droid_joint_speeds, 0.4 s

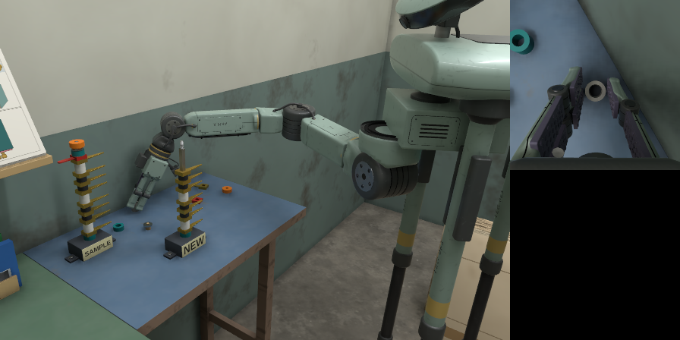R joints 64 94 -92 82 -81 60 168, 875 -171 32, 43 23 -87, 48 -88 0, 28. Torso joints 591. Base. Camera 459 923 608, 6 -92 -39, -100 -8 3

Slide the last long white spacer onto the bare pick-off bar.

[0.01, 0.03, 0.02, 0.02, 0.02, 0.02, 0.01, 0.90, 0.000, 0.000, 0.000, 0.000]
